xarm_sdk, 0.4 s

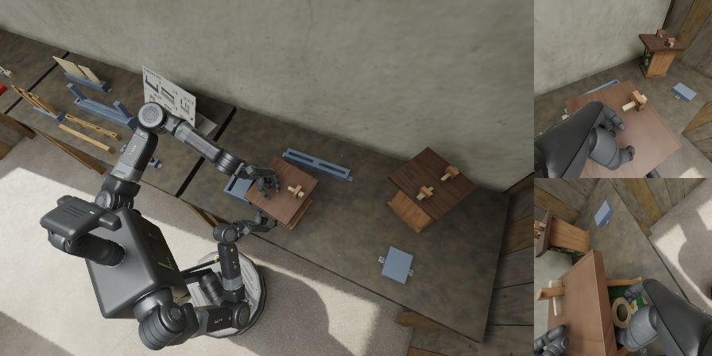R 467 -26 167, 85 50 -19, 23 -67 -70, 47, tips 15 21 124, 23 84 128, 6 82 125, -10 43 56, -22 42 51. L 497 -12 263, -10 -60 -79, -96 -16 25, 17, tips 15 -24 124, 15 -69 126, 6 -43 74, -10 -40 66, -21 -39 60. Base. Camera 352 -436 1251, 15 44 -89, 83 -54 -13
right.set_servo_cartesian([466.9, -25.5, 167.2, -105.3, -43.1, -48.9])
right.set_gripper_position(416)
right.move_thumb(14.7, 21.0, 123.9)
right.move_index(22.7, 84.2, 128.0)
right.move_middle(6.4, 81.8, 125.4)
right.move_ring(-9.8, 42.9, 56.0)
right.move_little(-21.7, 41.8, 50.5)
left.set_servo_cartesian([497.2, -11.6, 263.1, 162.8, -33.9, -70.5])
left.set_gripper_position(152)
left.move_thumb(15.4, -24.1, 124.3)
left.move_index(15.3, -69.5, 125.9)
left.move_middle(6.4, -43.1, 74.1)
left.move_ring(-9.9, -39.7, 65.8)
left.move_little(-21.4, -38.7, 59.6)
base.move(0.0, 0.0, 0.0)

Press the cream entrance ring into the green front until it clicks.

right.set_servo_cartesian([477.2, -19.9, 169.5, -105.9, -43.0, -48.9])
right.set_gripper_position(284)
right.move_thumb(17.3, 57.1, 110.8)
right.move_index(21.2, 75.9, 127.9)
right.move_middle(5.0, 52.2, 115.5)
right.move_ring(-9.9, 43.1, 55.9)
right.move_little(-21.1, 41.0, 51.2)
left.set_servo_cartesian([495.0, -12.0, 247.7, 162.8, -33.9, -70.4])
left.set_gripper_position(154)
left.move_thumb(15.3, -23.8, 124.5)
left.move_index(15.2, -69.1, 125.8)
left.move_middle(6.4, -43.1, 73.9)
left.move_ring(-9.9, -40.3, 66.0)
left.move_little(-21.0, -39.2, 59.2)
base.move(0.0, -0.1, 0.0)
